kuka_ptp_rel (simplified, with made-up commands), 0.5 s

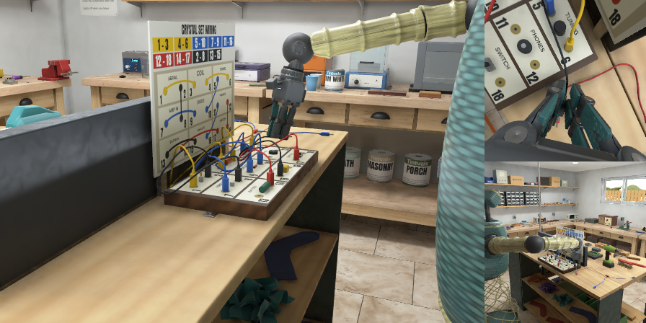R joints 122 64 51 104 -73 -66 -30, 730 -398 943, 11 20 -97, 88 -47 0, 11. Torso joints 605. Base. Camera 52 684 1219, 57 -77 -27, -80 -60 2

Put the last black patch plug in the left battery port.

PTP_REL {A1 4.18, A2 5.13, A3 -2.85, A4 8.27, A5 -12.60, A6 6.61, A7 39.06}
GRIP(8.5)
